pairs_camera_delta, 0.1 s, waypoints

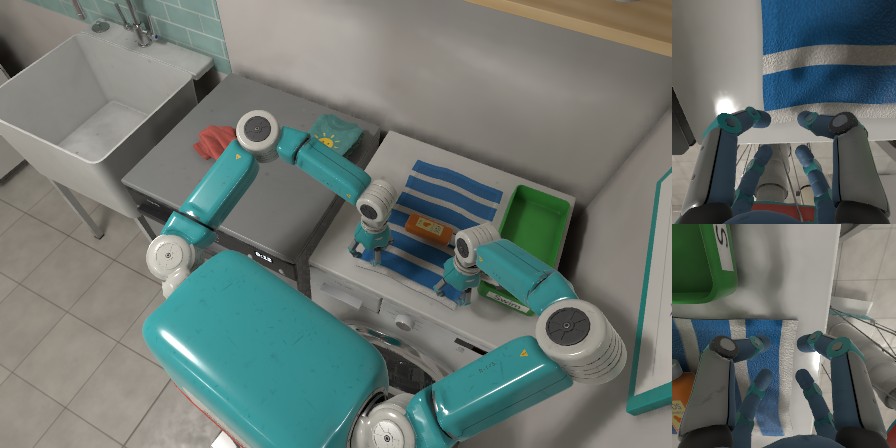R 281 158 1049, -1 56 83, -96 23 -17, 40, tips 0 -27 123, 26 0 123, 0 27 123, -26 0 123. L 85 70 1102, -1 56 83, 96 -22 16, 40, tips 0 27 123, 26 0 123, 0 -26 123, -26 0 123. Base. Camera 1871, 1 -55 -83

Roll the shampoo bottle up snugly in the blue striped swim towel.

R: position x=+1 y=+14 z=+20 rotation rx=-0.1 ry=-0.4 rz=-0.5 grip=+1 thumb thumb_x=+0 thumb_y=+0 thumb_z=+0 index index_x=+0 index_y=+0 index_z=+0 middle middle_x=+0 middle_y=+1 middle_z=+0 ring ring_x=+0 ring_y=+0 ring_z=+0 | L: position x=+0 y=+12 z=+20 rotation rx=+0.1 ry=+0.7 rz=+0.7 grip=+1 thumb thumb_x=+0 thumb_y=+0 thumb_z=+0 index index_x=+0 index_y=+0 index_z=+0 middle middle_x=+0 middle_y=+0 middle_z=+0 ring ring_x=+0 ring_y=+0 ring_z=+0 | base forward=+0 left=+0 turn_left=+0.0
